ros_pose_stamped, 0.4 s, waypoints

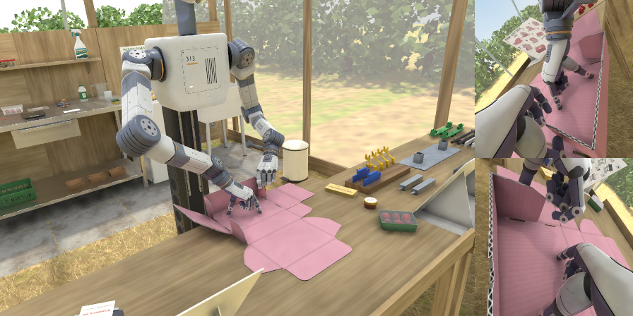R 348 -6 12, 1 0 -100, 63 77 0, 73, tips 15 -13 123, 15 107 123, 6 43 74, -10 40 66, -22 39 60. L 327 107 61, 15 -21 -97, -57 78 -26, 24, tips 16 -19 107, 17 -74 107, 6 -43 74, -10 -40 66, -22 -39 60. Base. Camera 1260 -652 669, -77 53 -36, 59 81 -7
right_pose: {position: {x: 0.3481, y: -0.0063, z: 0.0119}, orientation: {x: 0.336, y: 0.942, z: 0.001, w: 0.002}}
right_gripper: {position: 0.0732}
right_thumb: {thumb_x: 0.0149, thumb_y: -0.0131, thumb_z: 0.1226}
right_index: {index_x: 0.0153, index_y: 0.1066, index_z: 0.1231}
right_middle: {middle_x: 0.0060, middle_y: 0.0435, middle_z: 0.0744}
right_ring: {ring_x: -0.0097, ring_y: 0.0400, ring_z: 0.0661}
right_little: {little_x: -0.0215, little_y: 0.0391, little_z: 0.0595}
left_pose: {position: {x: 0.3268, y: 0.1066, z: 0.0609}, orientation: {x: -0.306, y: 0.943, z: -0.122, w: 0.041}}
left_gripper: {position: 0.0244}
left_thumb: {thumb_x: 0.0162, thumb_y: -0.0192, thumb_z: 0.1067}
left_index: {index_x: 0.0165, index_y: -0.0740, index_z: 0.1073}
left_middle: {middle_x: 0.0057, middle_y: -0.0432, middle_z: 0.0741}
left_ring: {ring_x: -0.0098, ring_y: -0.0398, ring_z: 0.0663}
left_little: {little_x: -0.0215, little_y: -0.0392, little_z: 0.0599}
base: {forward: 0.0000, left: 0.0000, turn_left: 0.000}

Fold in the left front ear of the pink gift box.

right_pose: {position: {x: 0.3476, y: -0.0070, z: 0.0018}, orientation: {x: 0.337, y: 0.942, z: 0.003, w: 0.002}}
right_gripper: {position: 0.0583}
right_thumb: {thumb_x: 0.0210, thumb_y: 0.0009, thumb_z: 0.1266}
right_index: {index_x: 0.0173, index_y: 0.1056, index_z: 0.1231}
right_middle: {middle_x: 0.0060, middle_y: 0.0435, middle_z: 0.0745}
right_little: {little_x: -0.0205, little_y: 0.0391, little_z: 0.0596}
left_pose: {position: {x: 0.2744, y: 0.0535, z: 0.0553}, orientation: {x: -0.191, y: 0.973, z: -0.128, w: 0.025}}
left_gripper: {position: 0.0241}
left_thumb: {thumb_x: 0.0172, thumb_y: -0.0202, thumb_z: 0.1058}
left_index: {index_x: 0.0164, index_y: -0.0739, index_z: 0.1073}
left_middle: {middle_x: 0.0056, middle_y: -0.0432, middle_z: 0.0742}
left_ring: {ring_x: -0.0098, ring_y: -0.0397, ring_z: 0.0662}
left_little: {little_x: -0.0214, little_y: -0.0392, little_z: 0.0599}
